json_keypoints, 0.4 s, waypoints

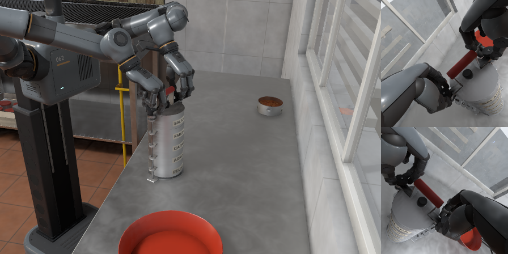R 582 -112 265, 0 0 -100, 99 17 0, 16, tips 21 31 123, 25 61 124, 6 65 125, -14 43 56. L 581 34 265, 0 0 -100, -99 16 0, 18, tips 16 -30 124, 25 -65 125, 6 -64 124, -14 -43 56. Base. Camera 1217 -935 764, -45 75 -47, 85 53 3
{"right": {"points": [582.1, -111.5, 385.2, 563.9, -114.5, 265.3, 599.2, -108.6, 265.1], "thumb": [21.5, 31.0, 123.3], "index": [24.8, 61.4, 123.9], "middle": [5.6, 65.3, 125.1], "ring": [-13.5, 42.6, 56.5]}, "left": {"points": [581.3, 33.4, 385.4, 562.6, 36.8, 265.4, 600.2, 30.5, 265.4], "thumb": [16.1, -30.2, 123.6], "index": [25.2, -65.4, 124.9], "middle": [5.6, -64.3, 124.3], "ring": [-13.5, -42.5, 56.1]}, "base": [0.0, 0.0, 0.000]}

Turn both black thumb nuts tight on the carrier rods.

{"right": {"points": [583.2, -116.9, 385.3, 563.8, -121.2, 265.4, 601.3, -112.9, 265.2], "thumb": [21.3, 30.0, 123.2], "index": [24.8, 62.6, 124.0], "middle": [5.6, 66.4, 124.9], "ring": [-13.4, 42.5, 56.5]}, "left": {"points": [580.7, 33.3, 386.2, 560.6, 37.2, 266.2, 600.7, 30.4, 266.2], "thumb": [16.1, -29.1, 123.6], "index": [25.2, -66.6, 124.9], "middle": [5.6, -65.5, 124.3], "ring": [-13.4, -42.4, 56.1]}}
